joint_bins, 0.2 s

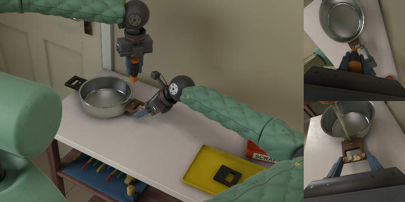R joints 89 31 -98 102 -74 42 -30, 755 106 47, -1 68 -73, 100 2 0, 66. L joints -66 140 73 105 106 -84 -69, 755 150 204, 0 1 -100, 77 -64 -1, 28. Torso joints 545. Base. Camera -202 -455 972, 68 38 -62, 51 -86 4

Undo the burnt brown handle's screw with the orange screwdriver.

128 128 128 128 128 128 128 131 128 128 128 128 127 128 43 0 129 128 128 128
